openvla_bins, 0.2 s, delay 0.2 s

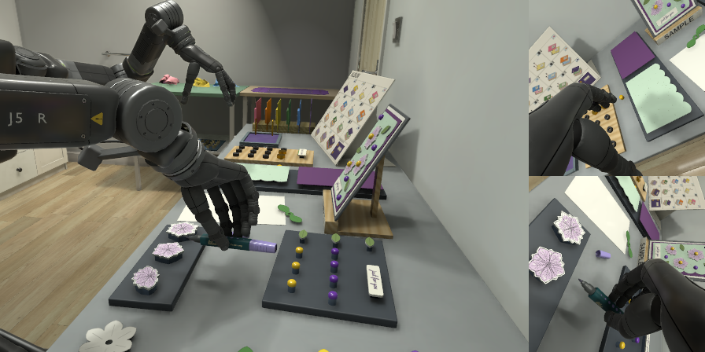R -54 85 544, 32 92 21, 28 -31 91, 12, tips 15 33 124, 21 60 125, 4 60 126, -12 55 122, -28 56 109. L -146 -193 972, -3 95 32, -100 -5 5, 96, tips 15 12 123, 21 -106 124, 4 -106 125, -13 -107 122, -28 -104 102. Base. Camera 325, 3 -95 -32

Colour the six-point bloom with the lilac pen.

132 139 101 130 126 135 22 128 127 129 128 128 128 128 128 128 128 128 128 128 128 128 128 128 128 128 128 128 255 128 128 128 128 128 128 128 128 128 128 128 128 128 128 128 128 128 128
